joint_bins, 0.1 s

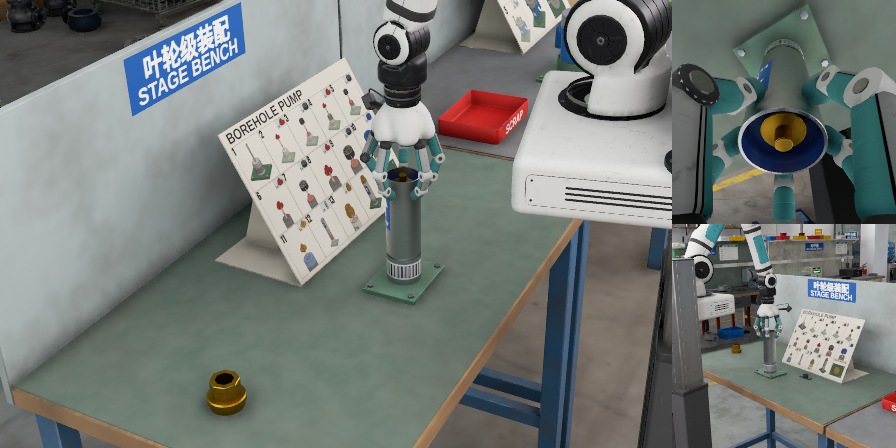R joints 17 25 138 0 17 167, 386 -97 192, 0 0 -100, -100 8 0, 53, tips 0 -36 146, 33 -11 146, 20 27 146, -20 28 146, -33 -11 146. Torso joints 867. Base. Camera 15 1334 951, 28 -82 -49, -95 -30 -5

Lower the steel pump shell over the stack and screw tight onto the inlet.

128 128 128 128 128 128 88 128 126 128 130 128 128 129 129 128 128 130 128 126 128 128 128 128 128 128
